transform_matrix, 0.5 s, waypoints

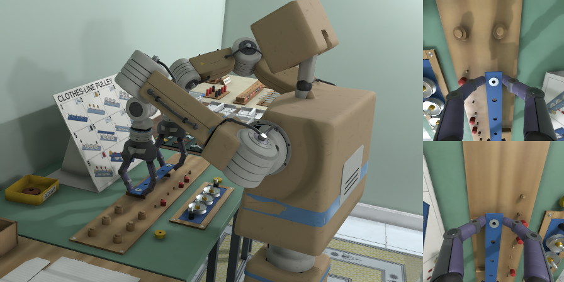R 467 -105 43, 0 0 -100, -98 -19 0, 27, tips 0 -21 146, 0 23 147. L 426 109 45, 0 0 -100, 98 19 0, 27, tips 0 23 146, 0 -21 146. Base. Camera -325 1147 635, 44 -84 -32, -87 -49 9
right matrix: 0.187 -0.982 0.004 0.467 -0.982 -0.187 0.002 -0.105 -0.001 -0.004 -1.000 0.043; gripper: 0.027; thumb: 0.000 -0.021 0.146; index: 0.000 0.023 0.147
left matrix: -0.185 0.983 0.001 0.426 0.983 0.185 0.002 0.109 0.001 0.002 -1.000 0.045; gripper: 0.027; thumb: 0.000 0.023 0.146; index: 0.000 -0.021 0.146
base: 0.000 0.000 0.000

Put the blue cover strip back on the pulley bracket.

right matrix: 0.187 -0.982 0.001 0.345 -0.982 -0.187 0.002 -0.112 -0.001 -0.001 -1.000 0.064; gripper: 0.012; thumb: 0.000 -0.012 0.143; index: 0.000 0.010 0.143
left matrix: -0.193 0.981 0.002 0.304 0.981 0.193 0.002 0.103 0.001 0.002 -1.000 0.066; gripper: 0.013; thumb: 0.000 0.014 0.143; index: 0.000 -0.010 0.143
